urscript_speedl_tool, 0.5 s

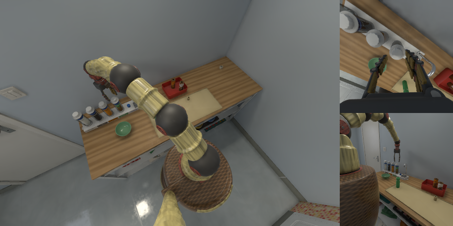R -452 797 577, 0 100 0, 44 0 90, 58. Base. Camera 1054, 0 88 47, 100 -1 0

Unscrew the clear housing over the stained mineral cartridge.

speedl(in_tool([-0.004, 0.005, 0.001, 0.00, -0.01, 0.02]), a=5)
rq_move(143)
set_base([0.000, 0.000, 0.000])
